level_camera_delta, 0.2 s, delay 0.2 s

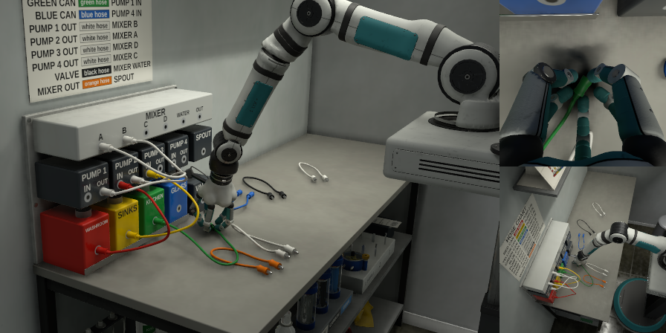R -87 623 1503, -17 95 26, 98 15 11, 31, tips 0 -24 146, 23 -8 147, 15 20 147, -12 18 145, -21 -8 146. Base. Camera 641, 1 29 96, 100 -3 0

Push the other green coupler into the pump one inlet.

R501509500501500499497t500501500i500501500m499499500r498501501l500501500 B500500500
